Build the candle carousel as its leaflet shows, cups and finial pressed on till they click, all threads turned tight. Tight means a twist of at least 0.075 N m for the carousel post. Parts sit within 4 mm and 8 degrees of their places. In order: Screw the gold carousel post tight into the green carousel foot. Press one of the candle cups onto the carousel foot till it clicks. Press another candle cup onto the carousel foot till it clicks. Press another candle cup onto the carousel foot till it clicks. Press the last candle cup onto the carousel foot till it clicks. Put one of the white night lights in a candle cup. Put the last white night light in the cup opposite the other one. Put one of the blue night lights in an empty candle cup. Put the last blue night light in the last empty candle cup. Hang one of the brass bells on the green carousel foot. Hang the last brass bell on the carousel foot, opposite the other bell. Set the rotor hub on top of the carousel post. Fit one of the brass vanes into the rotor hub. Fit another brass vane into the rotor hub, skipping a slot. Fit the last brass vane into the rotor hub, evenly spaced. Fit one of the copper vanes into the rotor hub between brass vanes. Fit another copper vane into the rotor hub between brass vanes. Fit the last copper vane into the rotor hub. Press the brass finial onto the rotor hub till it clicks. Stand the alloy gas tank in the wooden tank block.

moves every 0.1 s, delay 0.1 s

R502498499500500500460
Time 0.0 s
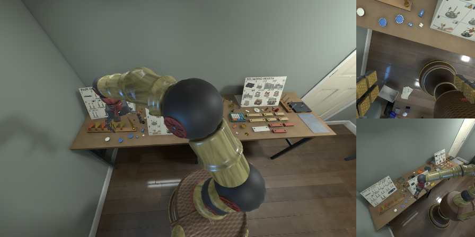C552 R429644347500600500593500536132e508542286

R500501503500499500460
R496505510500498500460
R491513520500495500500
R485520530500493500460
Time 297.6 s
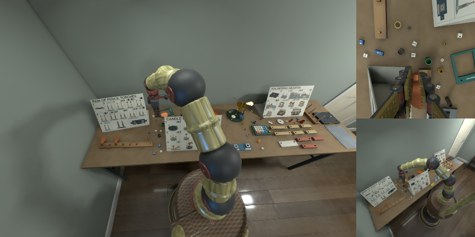C552 R465676399501600499494501600011e507555318

R561497530500534499500
R562497530500534499500
R562497529501533499500
R563496526501533499500
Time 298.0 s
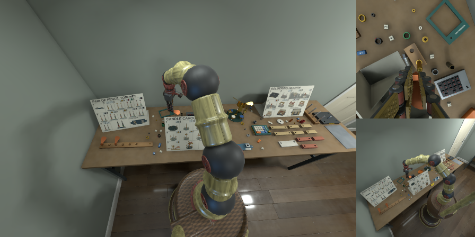C552 R491675411501600499543501590011e518556324

R564497523501534500500
R565497519501534500500
R566496515500534499500
R567496512500534499500
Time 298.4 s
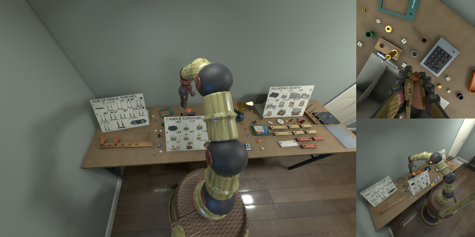C552 R517675420500600499580501560011e529557328

R567497511500534499500
R567497510501533498500
R566496510501533498500
R566496510500533499500
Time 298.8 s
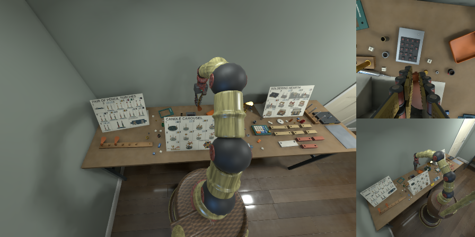C552 R545674425500600499599500515011e540559331

R566497510500534499500
R566497510500534499500
R565497510501533499500
R565497510501533498500
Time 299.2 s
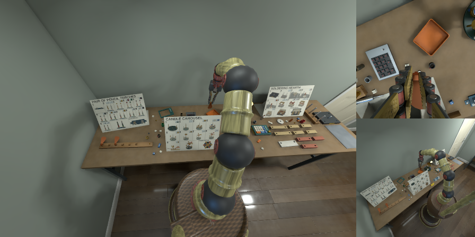C552 R573673430499600498594501466011e552563335

R566496509500534498500
R566496510500534499500
R566497510501533499500
R565497510501533499500
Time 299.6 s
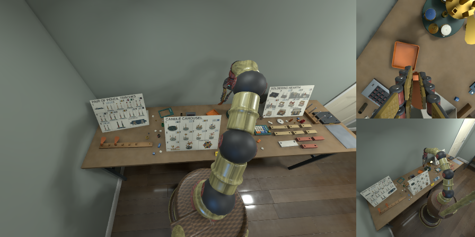C552 R601673434499600499567500425011e566570340

R564497509501533498500
R559497509500531498500
R552498507500527499500
R538503505501522499500
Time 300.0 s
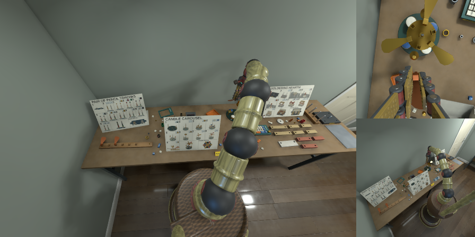C552 R626672439499600499526499403011e579583346

R525508503501518499500
R511510501501512499500
R504509499500507499500
R500506498500504499500
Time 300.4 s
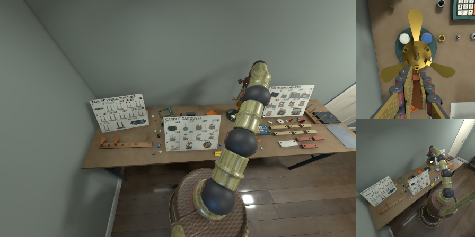C552 R636676440499600500503500400011e586593348

R499503498
R499500498
hold
hold
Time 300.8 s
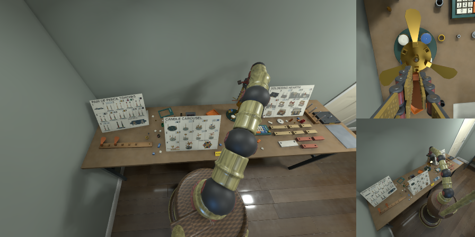C552 R636678440500600500501500400011e586593349

hold
hold
hold
R498498498
R497498497
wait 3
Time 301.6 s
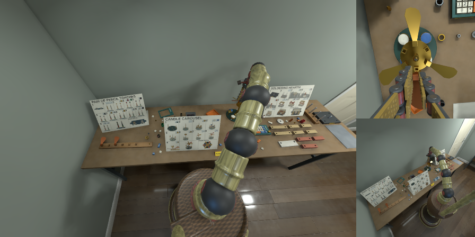C552 R636678440500600500501500400011e586593349

hold
R499502497502500501500
R499506496503500502500
R500508496503500502500
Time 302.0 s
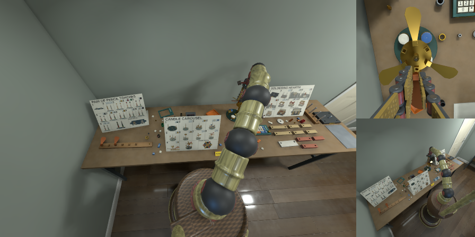C552 R636680440499600501501501400011e586592348

R500506497503500502500
R499504498
R499502498502500500500
R499499498501500500500
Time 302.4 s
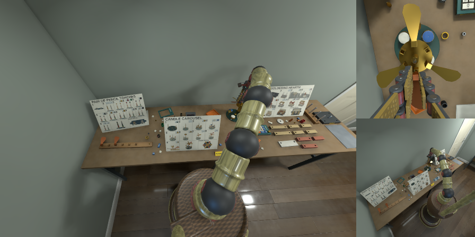C552 R636683439497600504501504400011e587592347

hold
R499497498
hold
hold
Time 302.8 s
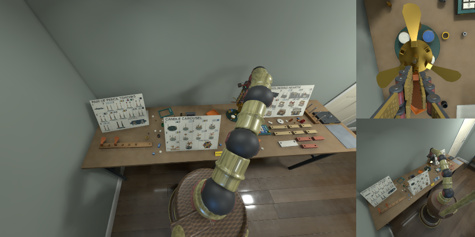C552 R636683439496600505501505400011e587591347

R499498498
R499499498501499499500
R500501498
R499502498
R500503498
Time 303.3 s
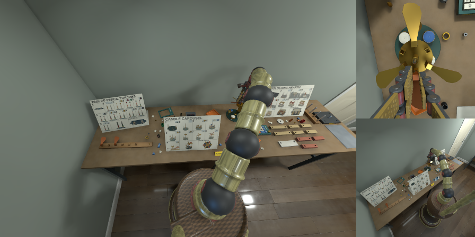C552 R636684439497600505502505400011e587590346

R499503498
R499503498
R499503498
R499503498
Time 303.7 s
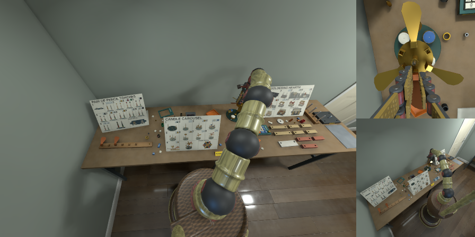C552 R636686439497600505502505400011e587591346

R499503498
R499503498
R499504498
R499498498
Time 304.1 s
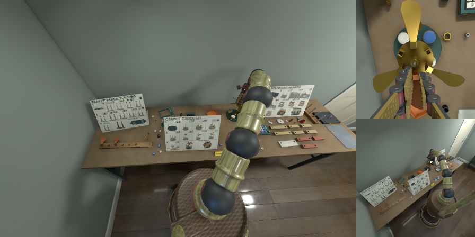C552 R636687439497600506502506400011e587592347

hold
hold
hold
hold
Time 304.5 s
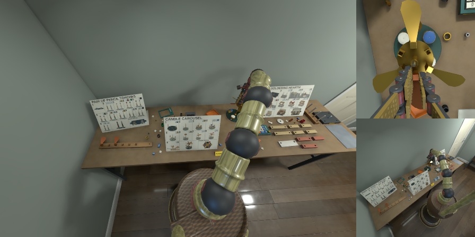C552 R636687439497600505502505400011e587592347

hold
R499498498500500500510
R499498498500500500504
hold
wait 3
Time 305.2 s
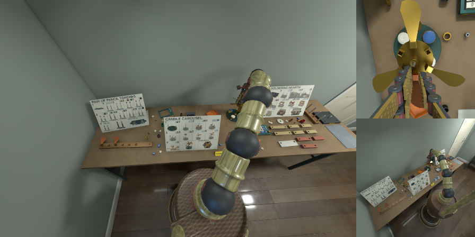C552 R636687439497600505502505400015e587592347

R500496499
R500489499
R497480498500499500530
R482475496500492500500
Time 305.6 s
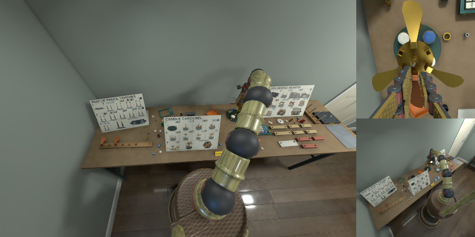C552 R636686439497600505502505400015e587592347

R465476493500484500500
R447484490500477499500
R438493489500473499500
R434499488499470500500
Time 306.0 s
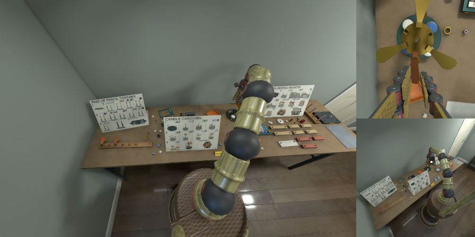C552 R623678437497600505522505403020e579581343

R435500488499470500500
R435499488500470500500
R434499488500470500500
R434499488499469500500
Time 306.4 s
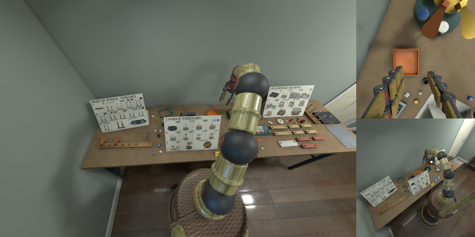C552 R596679433497600503561504421045e566570339

R434499488499470500500
R434499488500470500500
R434499489500470500500
R434499488499470500500
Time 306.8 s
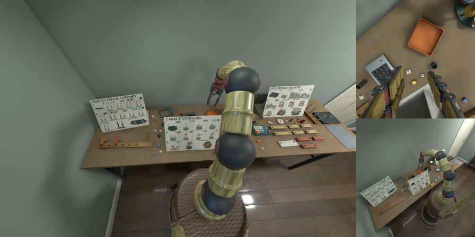C552 R569679429497600501589503454045e553563335

R435499489499470500500
R435500489500470500500
R434500489500470500500
R434500488500470500500
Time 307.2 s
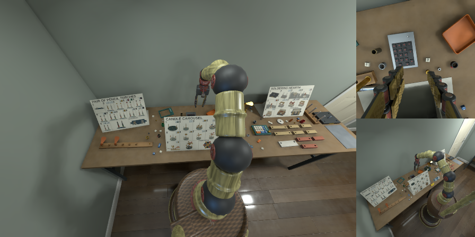C552 R542679425499600500600501497045e541560332

R434498488500470500500
R435499487499470500500
R435499487499470500500
R436500484500470500500
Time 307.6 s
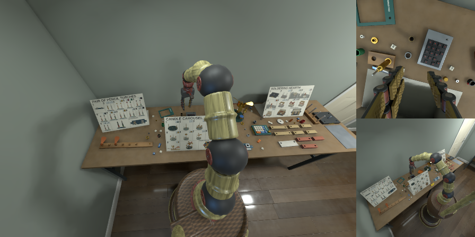C552 R515680421500600499592500540045e528559330

R437499481500470501500
R438499476500470501500
R440499473500470501500
R441500471500470501500
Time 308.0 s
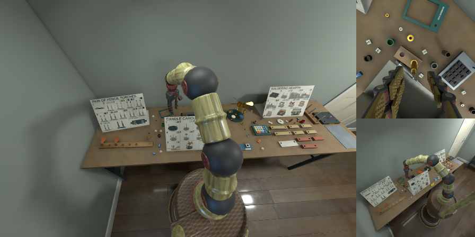C552 R488680413502600499566500575045e517559327

R441500472499470501500
R441499472499470501500
R441500472500470502500
R442499472500470502500
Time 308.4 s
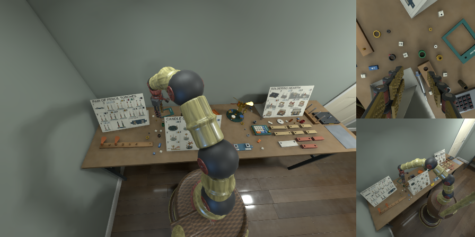C552 R463681402502600499527500596045e506559322

R442499471499470501500
R442499472499470501500
R442500472499470502500
R442500471500471502500
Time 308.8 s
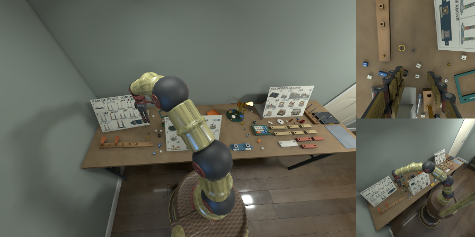C552 R438681390502600500484500599045e494561318

R442500471500471501500
R442500471500470501500
R442500472499470501500
R442500472499470502500
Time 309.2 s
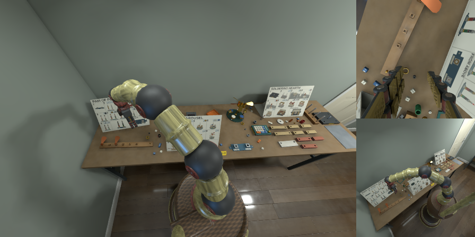C552 R413682379502600500444501583045e482566314

R442500472500470502500
R442501471500469502500
R444505472500469501500
R453521476500470501500
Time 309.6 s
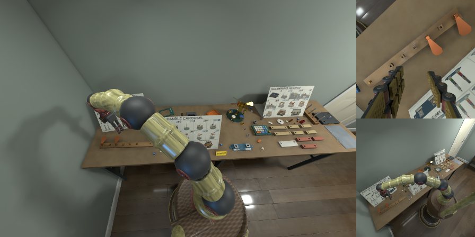C552 R388683367501600500413500550045e469575311

R465538482500472501500
R482547491499477502500
R495546497499483502500
R502538500500489502500
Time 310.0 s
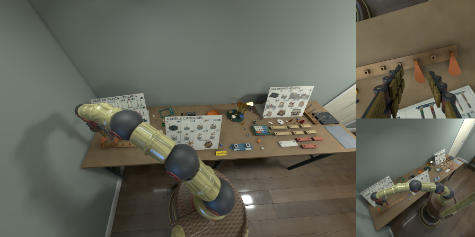C552 R373696360501600500401501512045e458589310

R503528500500493501500
R503517500500495501500
R502512500500497501500
R502507499501498501500
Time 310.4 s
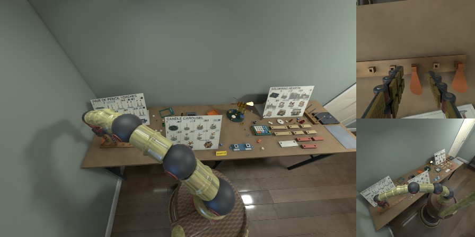C552 R372710359500600500400500499045e455596311

R502503499
R502499500500499500500
hold
hold
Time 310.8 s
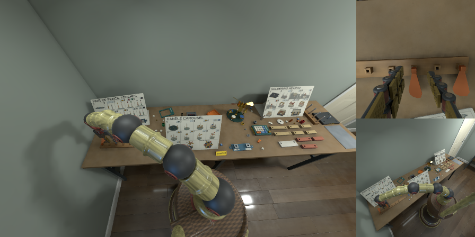C552 R372712360500600500400500496045e455597311

R501498499
hold
hold
R502497500
R504497500
